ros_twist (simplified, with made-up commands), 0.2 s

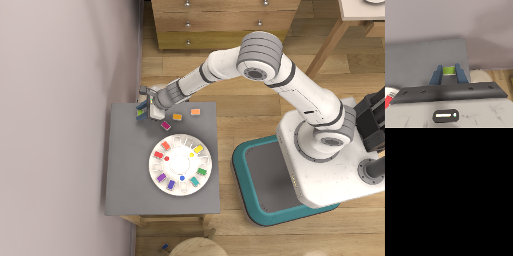R 645 -259 838, 66 -11 -74, -20 -98 -3, 31. Base. Camera 570 260 2072, -7 -32 -95, -97 24 0

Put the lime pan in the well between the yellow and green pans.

twist: {linear: {x: -0.033, y: 0.035, z: 0.079}, angular: {x: 0.24, y: 0.13, z: -0.57}}
gripper: {position: 0.027}
cmd_vel: {linear: {x: 0.000, y: 0.000}, angular: {z: 0.00}}
